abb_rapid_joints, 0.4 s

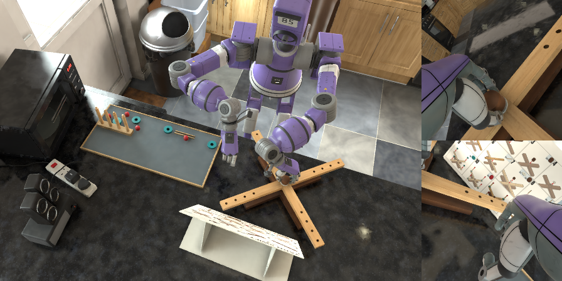R joints 111 52 -82 112 63 -73 53, 538 -152 133, 0 0 -100, 99 17 0, 28, tips 16 18 107, 16 76 107, 6 44 74, -10 40 66. L joints 119 1 -105 51 84 -113 145, 577 78 94, 1 -1 -100, 16 -99 2, 26, tips 15 -26 124, 24 -68 125, 6 -67 124, -10 -40 65. Torso joints 461. Base. Camera 1289 -107 1345, -56 -10 -82, -18 98 1
T_ROB_R: MoveAbsJ [111.2,51.6,-81.9,111.8,63.2,-73.4,52.9], vmax, fine, tool0;
T_ROB_R: g_MoveTo 27.7;
T_ROB_R: Set_thumb [15.9,17.5,106.9];
T_ROB_R: Set_index [16.1,76.5,107.4];
T_ROB_R: Set_middle [6.2,43.9,74.2];
T_ROB_R: Set_ring [-10.0,40.3,65.9];
T_ROB_L: MoveAbsJ [118.9,1.1,-105.1,51.1,84.4,-112.8,144.9], vmax, fine, tool0;
T_ROB_L: g_MoveTo 26.5;
T_ROB_L: Set_thumb [14.9,-25.8,123.7];
T_ROB_L: Set_index [23.8,-67.7,125.0];
T_ROB_L: Set_middle [5.8,-66.8,124.1];
T_ROB_L: Set_ring [-10.3,-40.2,65.2];
Set_torso [461.2];
Set_base [0.0,0.0,0.0];

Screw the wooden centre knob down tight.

T_ROB_R: MoveAbsJ [111.1,51.5,-82.0,111.6,63.1,-73.3,52.8], vmax, fine, tool0;
T_ROB_R: g_MoveTo 27.4;
T_ROB_R: Set_thumb [15.8,17.4,107.0];
T_ROB_R: Set_middle [6.2,43.9,74.3];
T_ROB_R: Set_ring [-10.0,40.6,65.4];
T_ROB_L: MoveAbsJ [123.8,13.1,-107.9,79.4,74.0,-98.1,125.2], vmax, fine, tool0;
T_ROB_L: g_MoveTo 10.4;
T_ROB_L: Set_thumb [18.1,-52.8,115.0];
T_ROB_L: Set_index [21.7,-53.4,121.0];
T_ROB_L: Set_middle [5.9,-55.2,120.5];
T_ROB_L: Set_ring [-10.3,-40.2,61.0];
Set_base [0.0,-0.1,0.0];
